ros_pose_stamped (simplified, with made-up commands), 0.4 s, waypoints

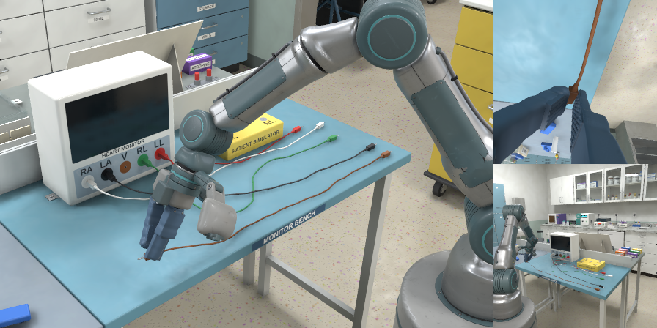R 339 551 64, -13 50 -86, -99 -12 7, 10. Base. Camera -559 832 805, 76 -40 -50, -45 -89 3
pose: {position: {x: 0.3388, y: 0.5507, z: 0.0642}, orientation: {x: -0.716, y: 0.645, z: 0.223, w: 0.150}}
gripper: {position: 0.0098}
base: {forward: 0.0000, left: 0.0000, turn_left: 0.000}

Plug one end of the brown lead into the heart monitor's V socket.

pose: {position: {x: 0.4032, y: 0.5340, z: 0.0893}, orientation: {x: -0.607, y: 0.751, z: 0.186, w: 0.183}}
gripper: {position: 0.0000}
base: {forward: 0.0004, left: 0.0000, turn_left: 0.000}
